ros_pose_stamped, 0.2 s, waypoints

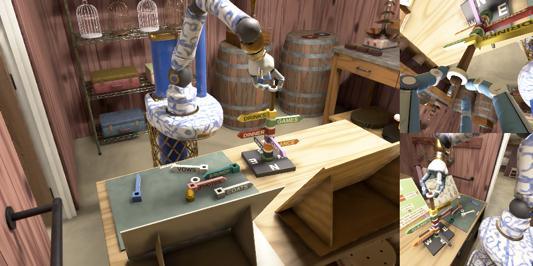R 443 214 334, -17 48 -86, -90 -43 -7, 43, tips 0 -42 147, 2 5 143, -36 20 147. Base. Camera 1335 -412 731, -82 32 -48, 38 92 -4
pose: {position: {x: 0.4427, y: 0.2143, z: 0.3341}, orientation: {x: -0.821, y: 0.506, z: 0.206, w: 0.167}}
gripper: {position: 0.0432}
thumb: {thumb_x: 0.0000, thumb_y: -0.0420, thumb_z: 0.1471}
index: {index_x: 0.0018, index_y: 0.0054, index_z: 0.1434}
middle: {middle_x: -0.0358, middle_y: 0.0203, middle_z: 0.1469}
base: {forward: 0.0000, left: 0.0000, turn_left: 0.000}

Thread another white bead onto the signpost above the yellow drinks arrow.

pose: {position: {x: 0.4425, y: 0.2133, z: 0.2722}, orientation: {x: -0.821, y: 0.506, z: 0.205, w: 0.166}}
gripper: {position: 0.0395}
thumb: {thumb_x: 0.0000, thumb_y: -0.0396, thumb_z: 0.1475}
index: {index_x: 0.0016, index_y: 0.0021, index_z: 0.1425}
middle: {middle_x: -0.0360, middle_y: 0.0204, middle_z: 0.1469}
base: {forward: 0.0007, left: -0.0005, turn_left: 0.000}
